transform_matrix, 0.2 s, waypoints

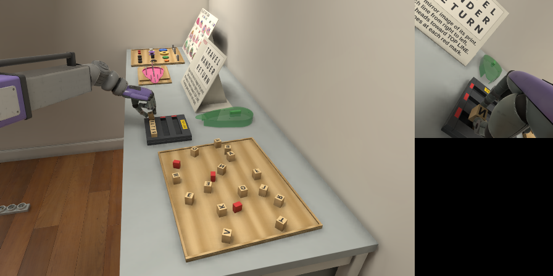R 694 457 882, 21 -7 -97, 91 -34 22, 0, tips 14 34 121, 15 65 122, 7 33 73, -8 29 67, -16 31 58. Base. Camera 329 -473 1385, 47 70 -53, 83 -55 1
matrix: 0.348 0.913 0.213 0.694 0.938 -0.341 -0.069 0.457 0.009 0.224 -0.975 0.882; gripper: 0.000; thumb: 0.014 0.034 0.121; index: 0.015 0.065 0.122; middle: 0.007 0.033 0.073; ring: -0.008 0.029 0.067; little: -0.016 0.031 0.058
base: 0.000 0.000 0.000

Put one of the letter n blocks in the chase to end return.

matrix: 0.349 0.912 0.213 0.694 0.937 -0.342 -0.074 0.457 0.005 0.226 -0.974 0.876; thumb: 0.014 0.038 0.120; index: 0.016 0.061 0.121; ring: -0.008 0.028 0.065; little: -0.016 0.031 0.059
